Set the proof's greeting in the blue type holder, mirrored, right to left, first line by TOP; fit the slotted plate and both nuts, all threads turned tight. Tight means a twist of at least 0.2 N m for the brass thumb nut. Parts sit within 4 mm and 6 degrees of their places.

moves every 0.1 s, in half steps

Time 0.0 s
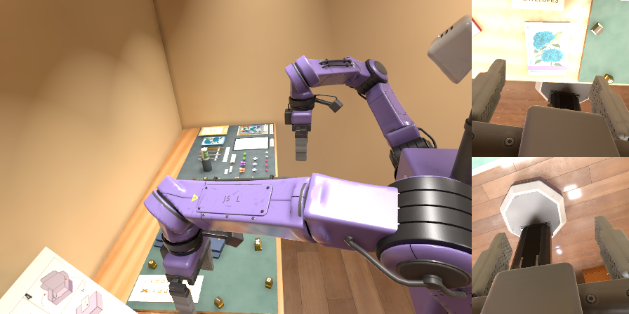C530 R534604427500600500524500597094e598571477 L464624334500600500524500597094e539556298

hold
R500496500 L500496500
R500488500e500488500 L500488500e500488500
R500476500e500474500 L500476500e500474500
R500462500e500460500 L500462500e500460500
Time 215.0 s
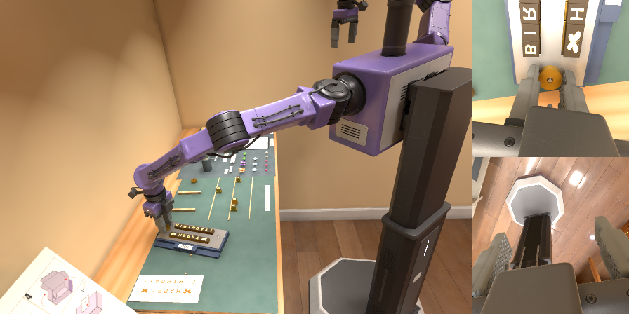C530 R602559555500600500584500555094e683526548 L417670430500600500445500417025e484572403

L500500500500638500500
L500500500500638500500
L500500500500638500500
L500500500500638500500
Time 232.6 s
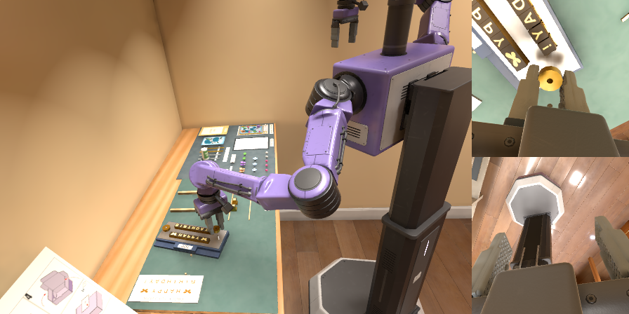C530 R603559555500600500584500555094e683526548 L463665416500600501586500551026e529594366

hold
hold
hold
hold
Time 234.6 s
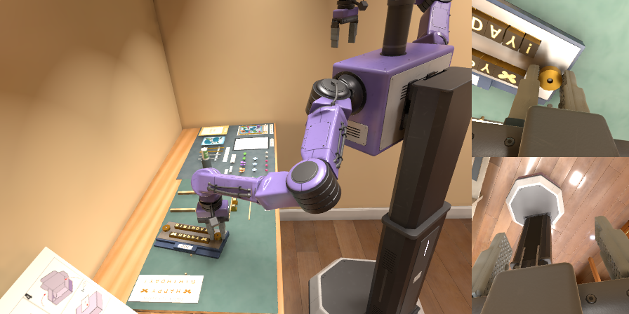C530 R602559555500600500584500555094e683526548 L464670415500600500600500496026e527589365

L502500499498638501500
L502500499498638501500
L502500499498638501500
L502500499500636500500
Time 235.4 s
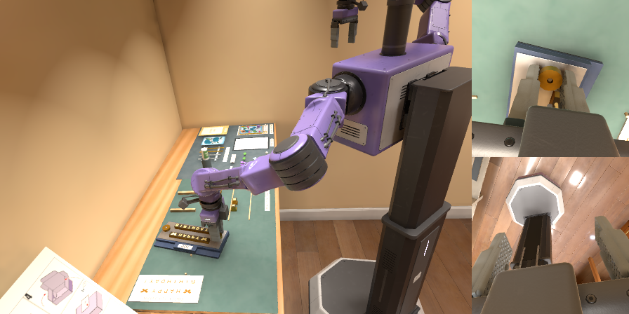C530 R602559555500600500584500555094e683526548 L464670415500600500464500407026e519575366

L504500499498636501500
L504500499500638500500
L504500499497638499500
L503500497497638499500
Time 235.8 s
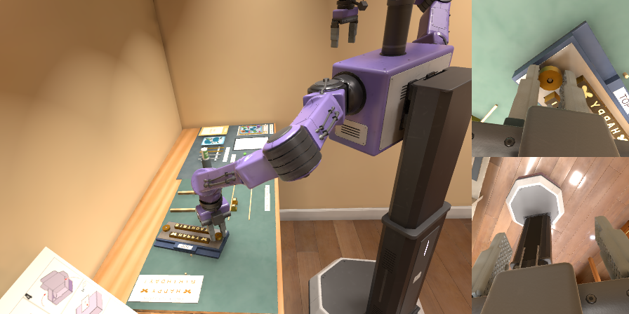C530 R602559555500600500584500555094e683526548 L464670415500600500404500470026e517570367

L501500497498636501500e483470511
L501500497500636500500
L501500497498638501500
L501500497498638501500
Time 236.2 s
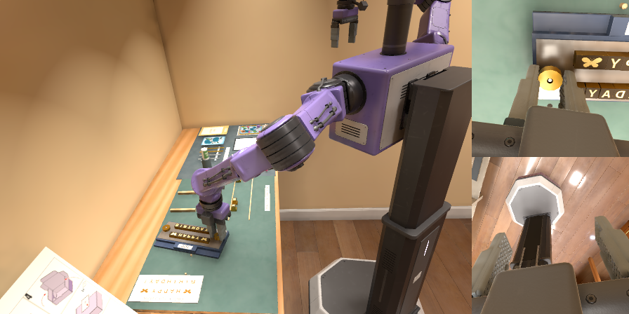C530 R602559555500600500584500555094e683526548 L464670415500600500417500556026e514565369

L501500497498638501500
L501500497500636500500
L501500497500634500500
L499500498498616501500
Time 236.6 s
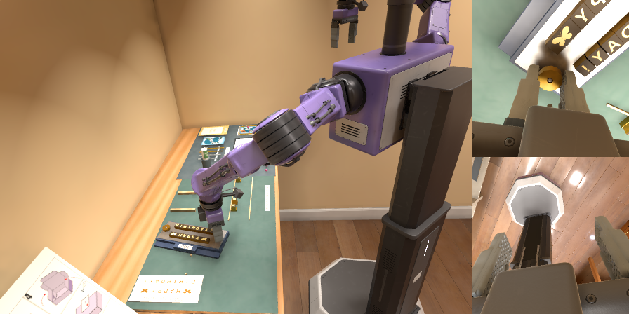C530 R602559555500600500584500555094e683526548 L464670415500600500490500599026e512562370

L499500498498590501500
L500500500500552500500
L500500500500522500500
hold
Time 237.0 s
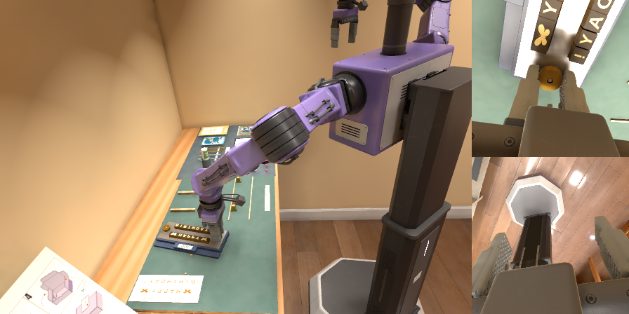C530 R602559555500600500584500555094e683526548 L464670415500600500521500598026e511561370

hold
L500500500500500500510
L500500500500500500504
L500500500500494500500
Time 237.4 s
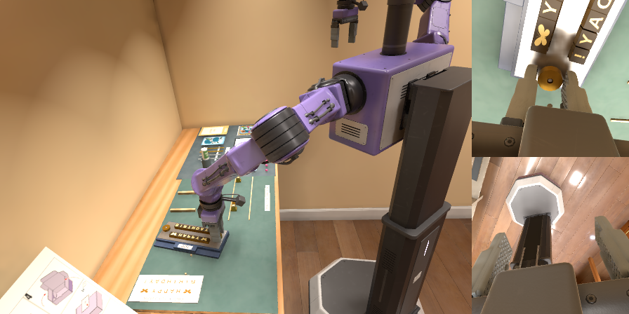C530 R602559555500600500584500555094e683526548 L464670415500600500521500598030e511561370

L500498500500462500500
L500494500500426500500e507502495
L502494499500392500500
L500498500500374500500
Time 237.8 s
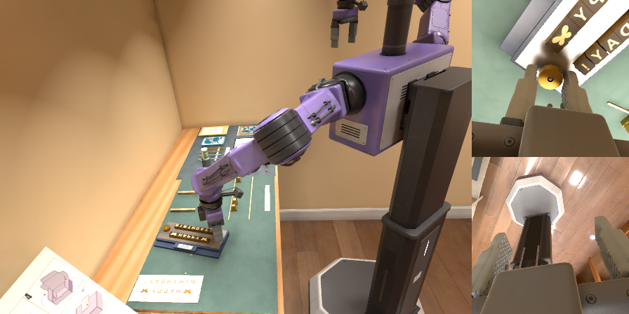C530 R602559555500600500584500555094e683526548 L464669415500600500471500596030e512562370

L500500500500366500500
L500500500500364500500e510512492
L500500500500362500500
L500500500500362500500
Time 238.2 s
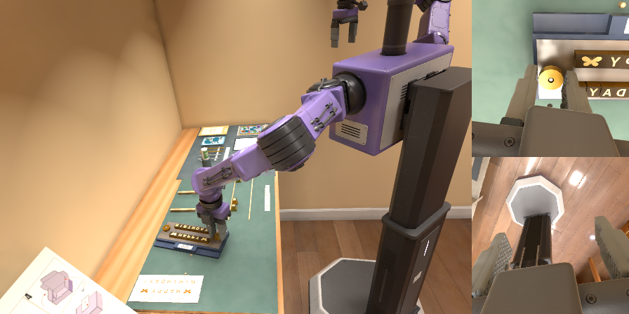C530 R602559555500600500584500555094e683526548 L464669415500600500407500538030e514565368

L500500500500362500500
L500500500500362500500
L500500500500362500500
L500500500501364502500e514520492
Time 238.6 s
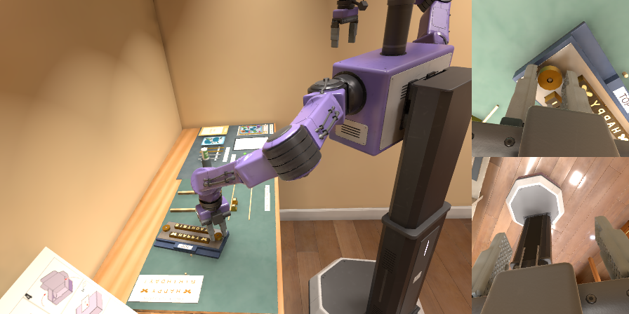C530 R602559555500600500584500555094e683526548 L464669415500600500413500451030e516569367

L502500499500364500500
L500498500500364500500
L500498500500362500500
L500500500500362500500
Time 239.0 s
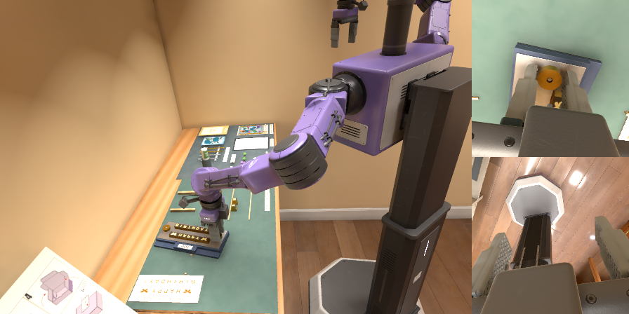C530 R602559555500600500584500555094e683526548 L464669415500600500483500401030e519574366

L502500499500362500500
L500500500500364500500
L500500500500364500500
L500500500500362500500e516532498
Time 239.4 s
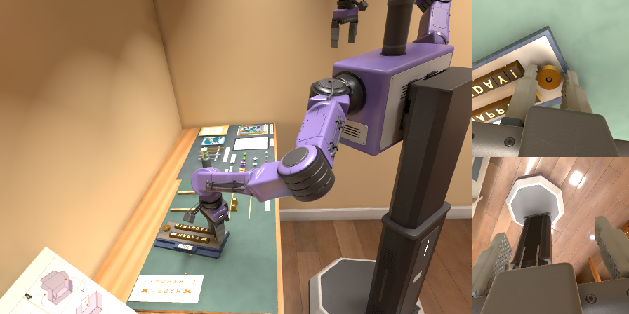C530 R602559555500600500584500555094e683526548 L464669415500600500557500418030e523581365

L500500500500362500500
L500500500500362500500
L500500500500364500500
L500502500500368500500
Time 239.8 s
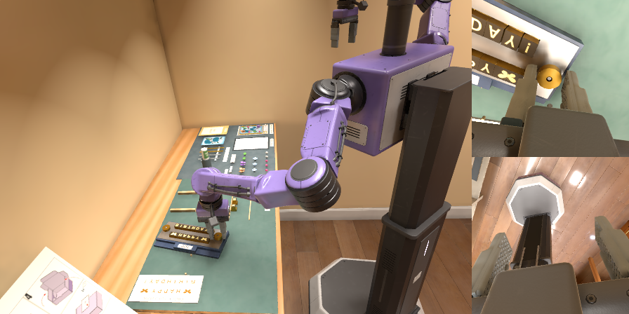C530 R602559555500600500584500555094e683526548 L464669414500600500600500505030e527588365

L500502500500386500500
L500502500500410500500
L500500500500446500500
L500500500500478500470
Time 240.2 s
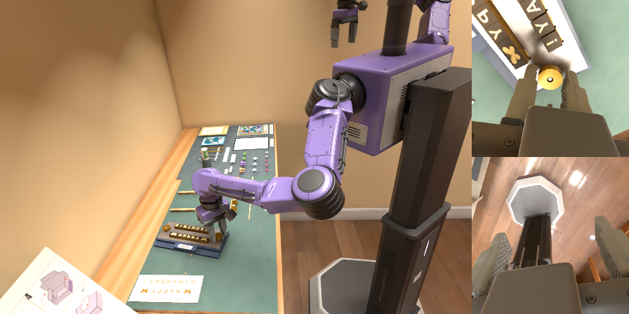C530 R602559555500600500584500555094e683526548 L464669414500600500584500554030e530595366

L500500500500496500500
hold
hold
L500500500500506500500
L500500500500538500500
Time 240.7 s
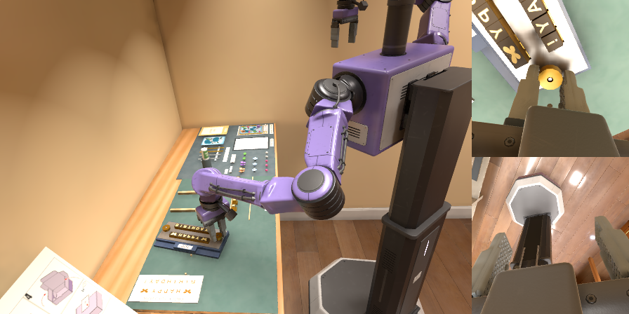C530 R602559555500600500584500555094e683526548 L464669414500600500585500552026e530595366

L500500500500574500500
L500500500500608500500
L500500500500626500500
L501500502498634501500
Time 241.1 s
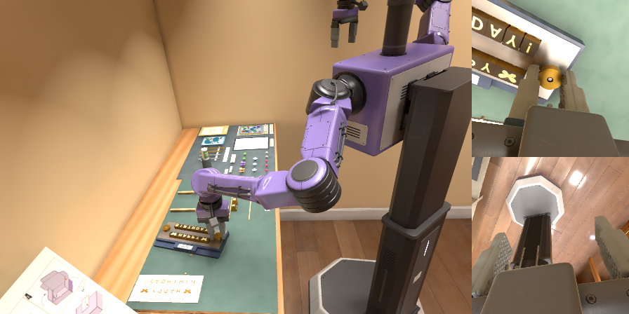C530 R602559555500600500584500555094e683526548 L464669414500600501599500485026e527589365

L503500501498636501500
L503500501498638501500
L503500501500638500500
L503500501500638500500
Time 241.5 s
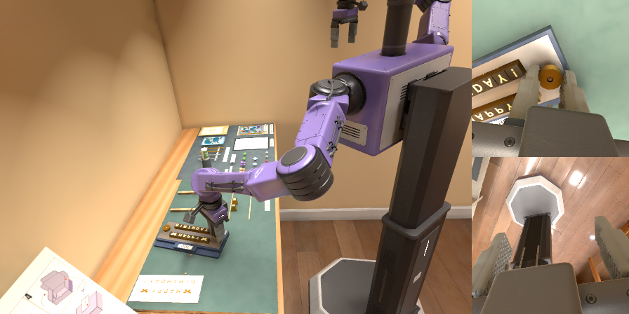C530 R602559555500600500584500555094e683526548 L464669415500600500550500413026e523580365

L504500500500638500500
L504500500500638500500
L504500499500638500500
L504500499498636501500
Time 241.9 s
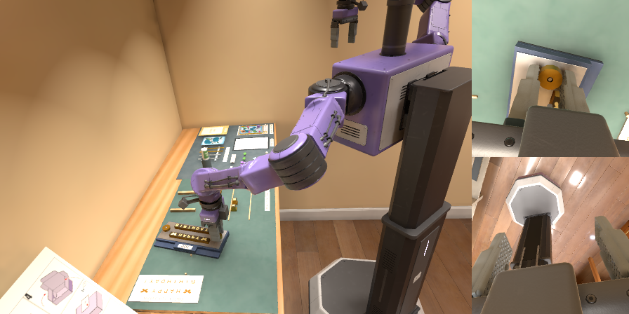C530 R602559555500600500584500555094e683526548 L464669415500600500463500407026e519574366

L504500499498636501500
L504500499497636499500
L504500499497638499500
L503500497498638501500
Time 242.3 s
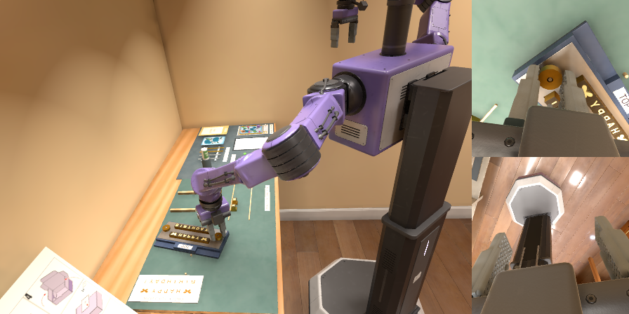C530 R602559555500600500584500555094e683526548 L464670415500600500405500470025e516569367

L503500497500638500500
L501500497498638501500e485472510
L501500497498636501500
L501500497498636501500
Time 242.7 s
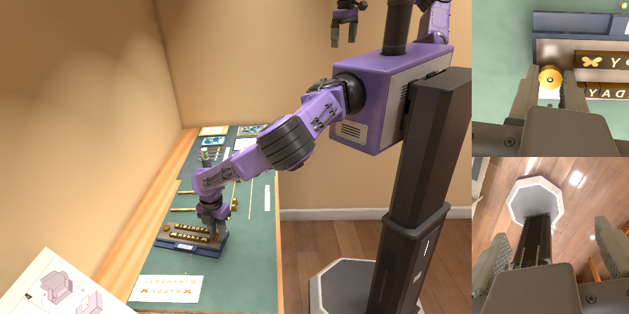C530 R602559555500600500584500555094e683526548 L464670415500600500417500555025e514565369

L501500497498638501500
L501500497498638501500
L499500498498634501500
L499500498500614500500
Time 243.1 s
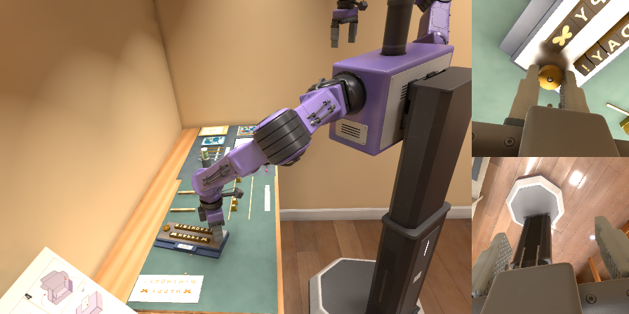C530 R602559555500600500584500555094e683526548 L464670415500600500489500599025e512562370

L499500498500590500500
L499500498500554500500
hold
hold
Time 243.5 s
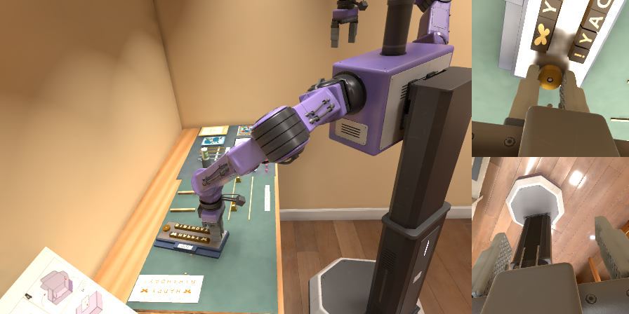C530 R602559555500600500584500555094e683526548 L464670415500600500521500598025e512561370

hold
L500500500500500500510
L500500500500500500504
L500500500500494500500
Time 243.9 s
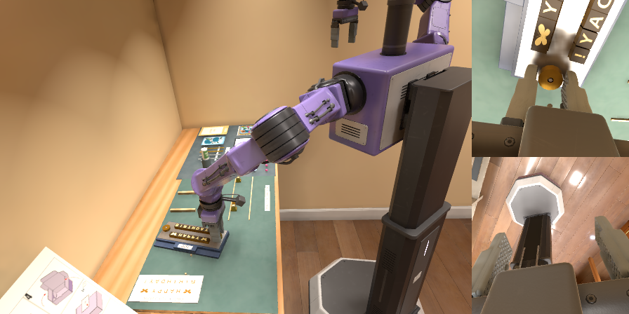C530 R602559555500600500584500555094e683526548 L464670414500600500521500598029e512561370

L500498500500462500500
L500496500500424500500e502502499
L500496500500392500500
L500498500500374500500
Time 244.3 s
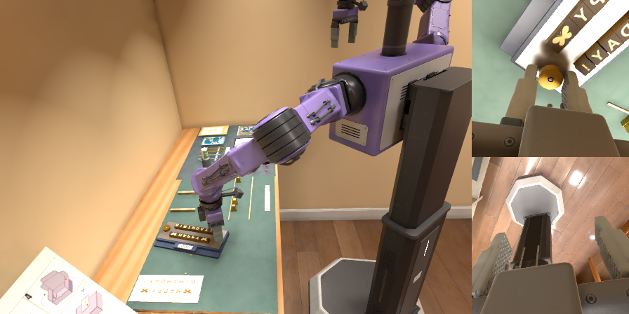C530 R602559555500600500584500555094e683526548 L464669414500600500471500596029e512561370

L500498500500366500500
L500500500500364500500
L500500500500362500500
L500500500500362500500e510514492
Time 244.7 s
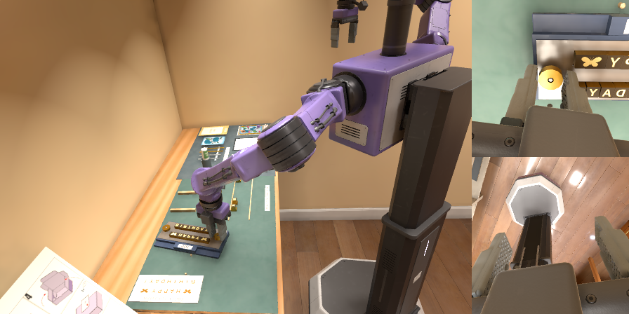C530 R602559555500600500584500555094e683526548 L464669415500600500407500538029e514565368

L500500500500362500500
L502500499500364500500
L500500500500364500500
L500498500500362500500
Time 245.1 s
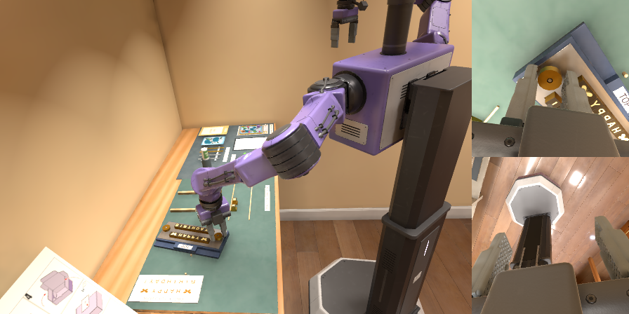C530 R602559555500600500584500555094e683526548 L464669414500600500412500452029e516569367

L501500502500362500500
L500500500501362502500
L500500500501364502500e513524495
L500500500500364500500
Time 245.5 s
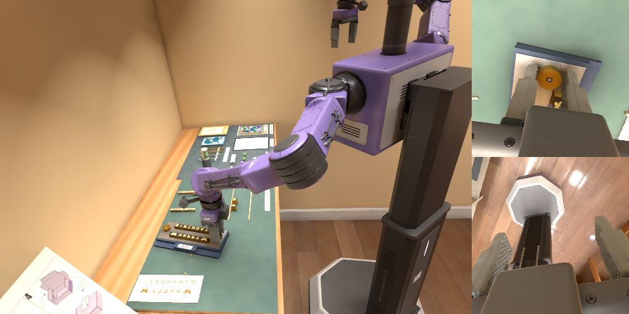C530 R602559555500600500584500555094e683526548 L464669414500600500483500401029e519574366

L502500499500362500500
L500500500500362500500
L500500500500362500500
L500500500500364500500
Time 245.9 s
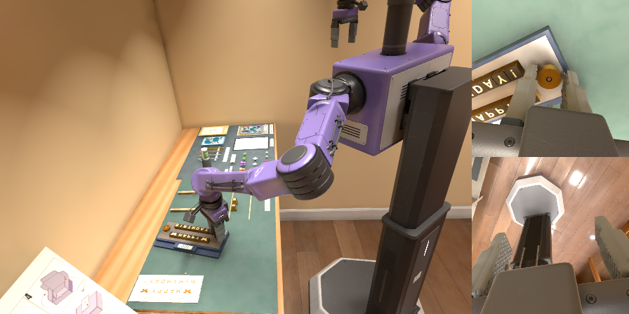C530 R602559555500600500584500555094e683526548 L464669414500600500558500418029e522580365

L500500500500364500500
L500500500500362500500
L500502500502362499500
L501502502502366499500
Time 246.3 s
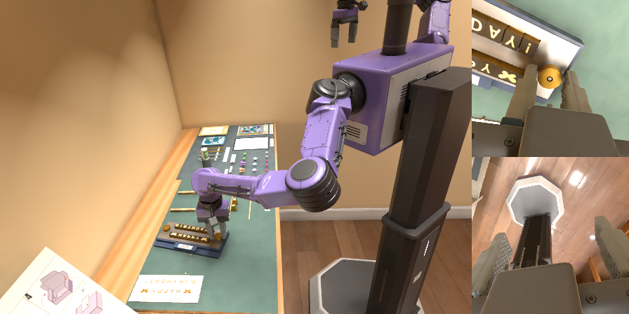C530 R602559555500600500584500555094e683526548 L464669414500600500600500505029e527588365

L500502500500386500500
L502502499500412500500
L500500500500448500500
L500500500500478500470
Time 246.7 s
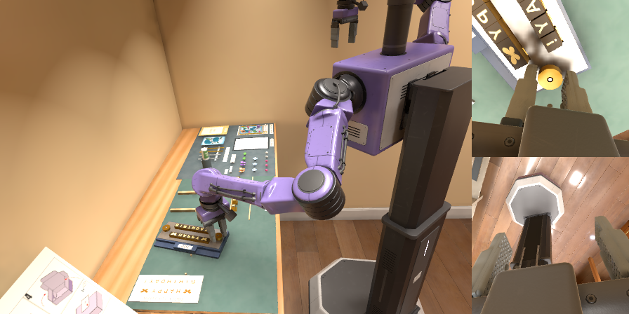C530 R602559555500600500584500555094e683526548 L464670415500600500584500554029e530595366

hold
L500500500500500500500
hold
L500500500500506500500
L500500500500538500500
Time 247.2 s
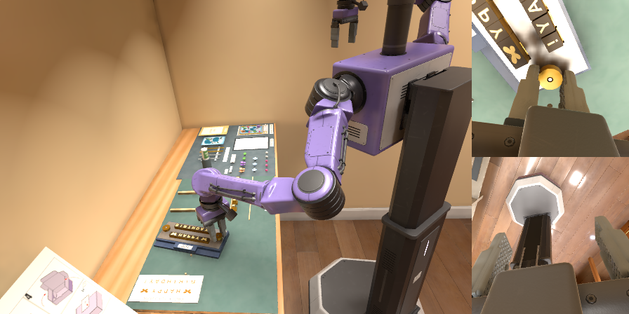C530 R602559555500600500584500555094e683526548 L464670414500600500585500553025e530595366

L500500500500574500500
L500500500500608500500
L500500500498626501500
L500500500498634501500
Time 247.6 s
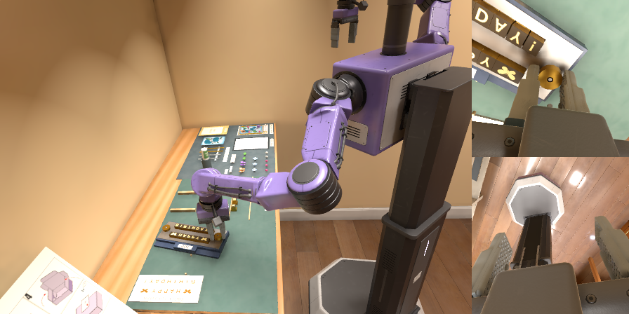C530 R602559555500600500584500555094e683526548 L464670414500600501600500495025e527589365

L503500501498636501500
L503500501500638500500
L503500501500638500500
L503500501500638500500
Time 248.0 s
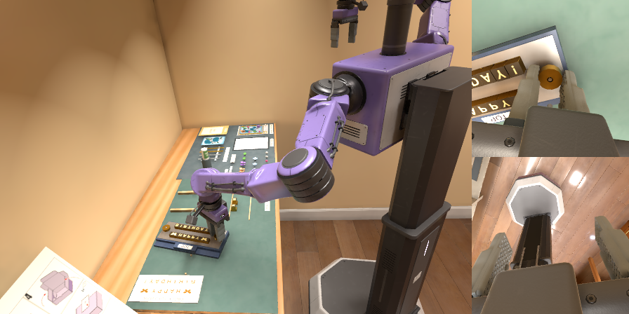C530 R602559555500600500584500555094e683526548 L464670415500600500559500419025e522581365

L504500500500638500500
L504500499500638500500
L504500499500638500500
L504500499498636501500e479464508
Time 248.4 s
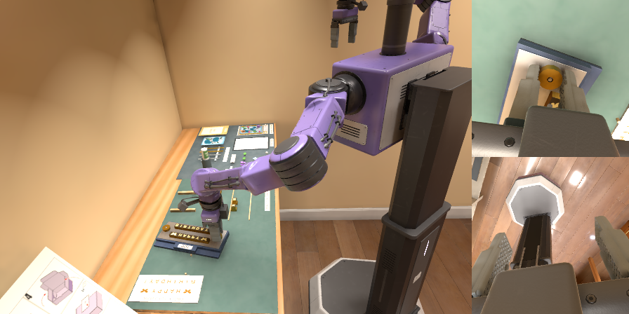C530 R602559555500600500584500555094e683526548 L464670415500600500474500403025e519574366

L504500499498636501500
L504500499498636501500
L504500499497638499500
L503500497497638499500
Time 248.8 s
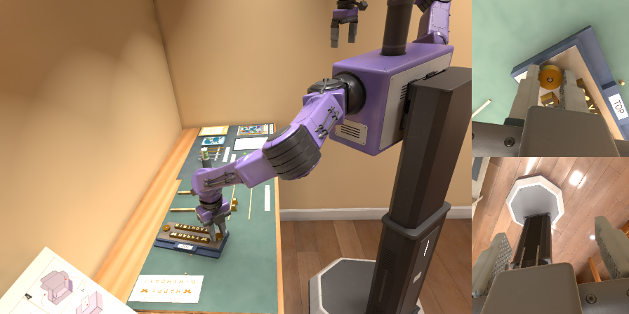C530 R602559555500600500584500555094e683526548 L464670415500600500409500459025e516569367

L501500497498638501500
L501500497500636500500
L501500497500636500500
L501500497498638501500
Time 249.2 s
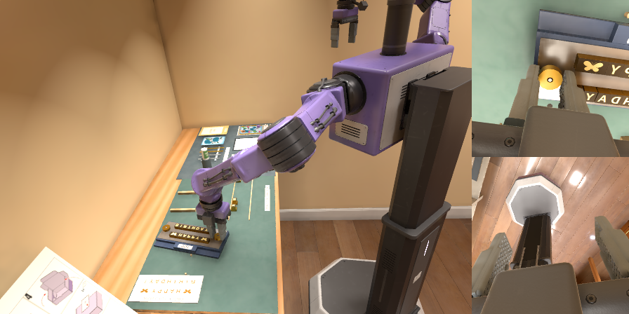C530 R602559555500600500584500555094e683526548 L464670415500600501411500546025e514565368

L501500497498638501500
L501500497498638501500e485478512
L499500498500634500500
L499500498500616500500
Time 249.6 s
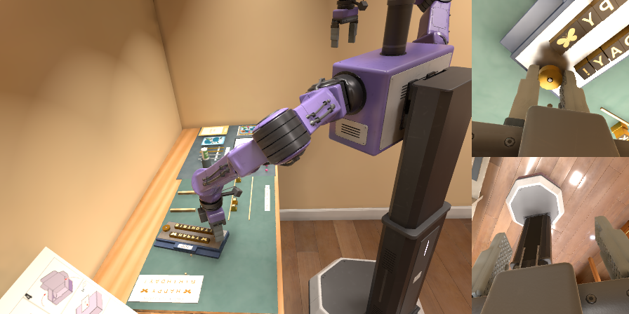C530 R602559555500600500584500555094e683526548 L464670415500600500469500595025e512561370

L499500498498590501500
L499500498498552501500
hold
hold
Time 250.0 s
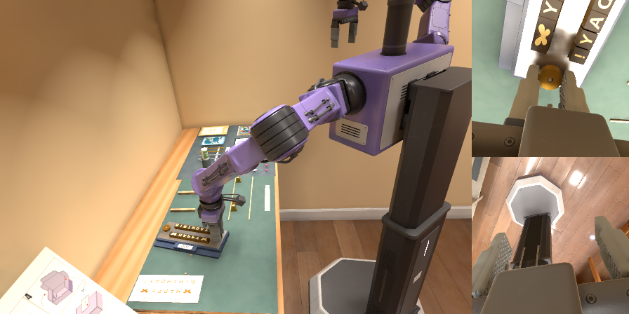C530 R602559555500600500584500555094e683526548 L464670415500600500521500598025e511560371

hold
L500500500500500500510
L500500500500500500504
hold
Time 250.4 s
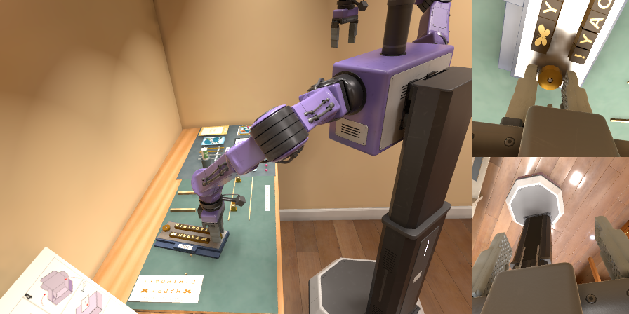C530 R602559555500600500584500555094e683526548 L464670415500600500521500598029e511560371

hold
L500500500500494500500
L500496500500464500500
L500494500500426500500
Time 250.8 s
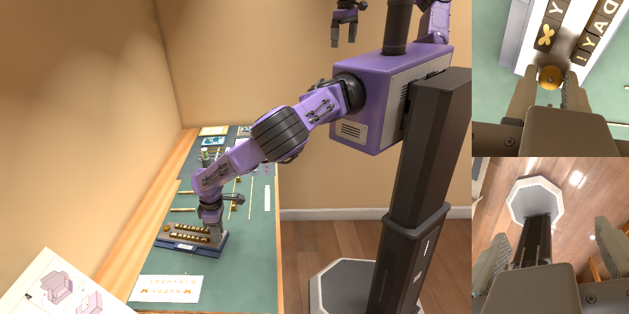C530 R602559555500600500584500555094e683526548 L464669415500600500507500600029e511561371

L500496500500392500500
L500498500500374500500
L500500500500366500500e505512496
L500500500500364500500
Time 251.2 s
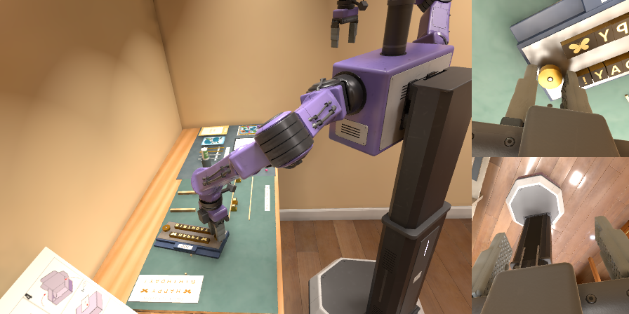C530 R602559555500600500584500555094e683526548 L464669415500600500433500574029e513563369

L502500499500362500500
L500500500500362500500
L500500500500362500500
L500500500500362500500
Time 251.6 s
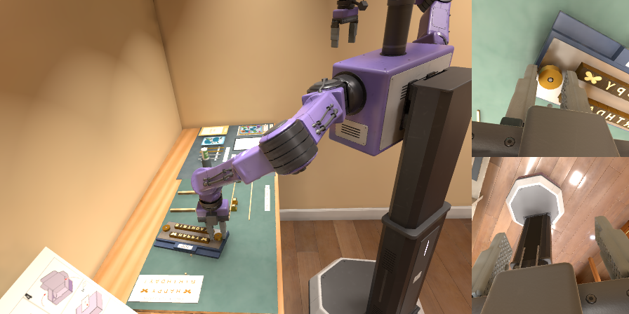C530 R602559555500600500584500555094e683526548 L464669415500600500400500494029e515566368

L500498500500362500500e513518491
L502500499500364500500
L500500500500364500500
L500500500500364500500
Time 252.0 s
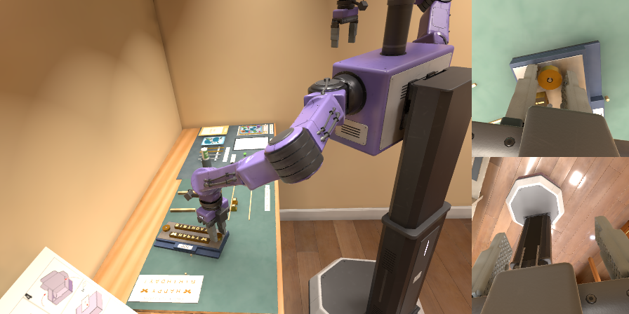C530 R602559555500600500584500555094e683526548 L464669415500600500433500426029e517571366

L500498500500362500500
L500500500500362500500
L500500500500362500500e517526494
L500500500500362500500
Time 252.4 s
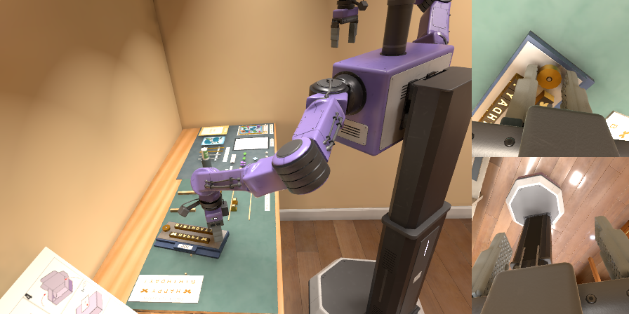C530 R602559555500600500584500555094e683526548 L464669414500600500528500404029e521576365

L500500500500364500500
L500500500500364500500
L500500500500364500500
L502500499500362500500
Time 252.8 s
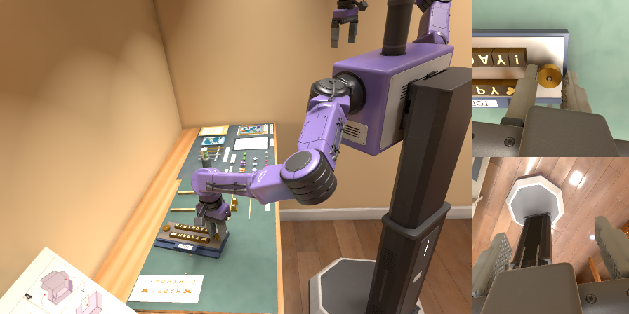C530 R602559555500600500584500555094e683526548 L464669414500600500592500461029e524583365

L500502500500362500500
L500506500500366500500
L500504500500386500500
L501502502500410500500
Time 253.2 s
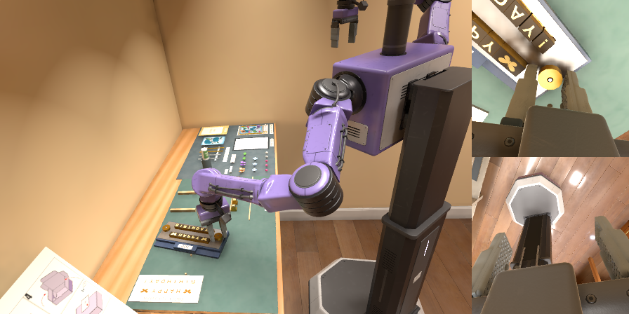C530 R602559555500600500584500555094e683526548 L464670414500600500592500540029e528592365

L500500500500448500500
L500500500500478500470
hold
hold
hold
